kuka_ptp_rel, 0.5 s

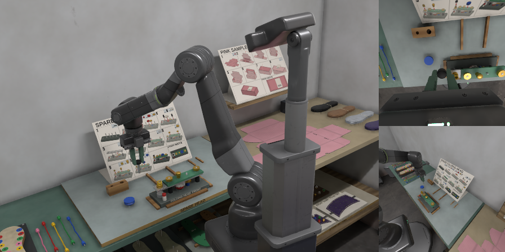R joints -43 30 86 0 64 33, 450 280 995, 0 0 -100, 18 -98 0, 22. Torso joints 440. Base. Camera -876 551 1699, 86 -33 -39, -38 -92 -7

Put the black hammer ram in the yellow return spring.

PTP_REL {A1 0.79, A2 -7.45, A3 12.82, A4 0.00, A5 -5.36, A6 -0.79}
GRIP(0.1)
